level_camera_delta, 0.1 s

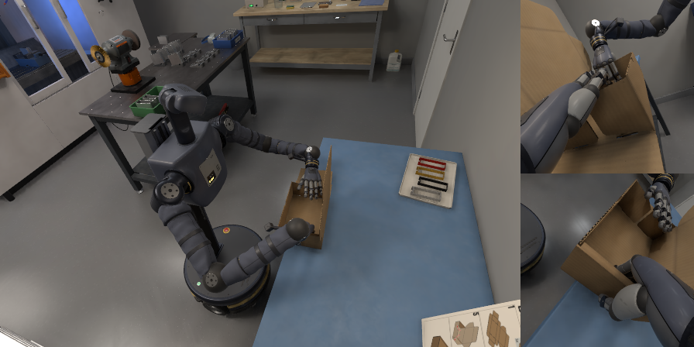R 38 941 607, 0 99 -11, 24 10 97, 3, tips 17 43 122, 22 61 124, 4 61 123, -13 60 120, -28 62 110. L 92 944 844, -21 80 -57, 1 58 81, 30, tips 55 -104 74, 27 -144 96, 4 -154 102, -17 -145 97, -40 -124 84. Base. Camera 1783, -8 67 73, 99 12 0

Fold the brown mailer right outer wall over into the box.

R500516498499500502497t503528484i499483494m500494498r500500500l500501500 L501506498501500502501t502501500m501501501r500500500l500501501 B500500500
